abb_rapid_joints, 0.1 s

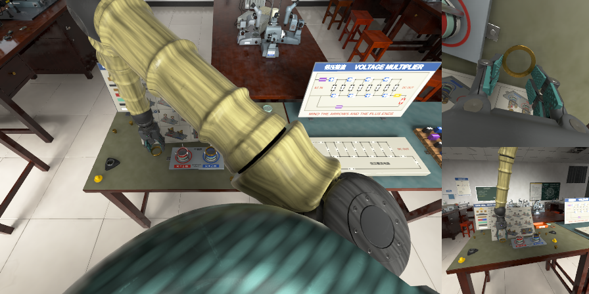R joints 111 -10 -3 90 17 -22 26, 777 -154 33, 0 0 -100, 55 83 0, 55. Torso joints 808. Base. Head -38 54. Camera 109 -46 833, 47 -36 -81, -62 -79 0
MoveAbsJ [111.4,-9.7,-2.9,89.6,16.5,-22.2,26.1], vmax, fine, tool0;
g_MoveTo 55.0;
Set_torso [807.8];
Set_base [0.0,0.0,0.0];
Set_head [-38.0,53.7];

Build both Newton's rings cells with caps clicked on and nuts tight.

MoveAbsJ [115.5,-7.6,-2.9,95.5,16.2,-21.2,24.8], vmax, fine, tool0;
g_MoveTo 46.1;
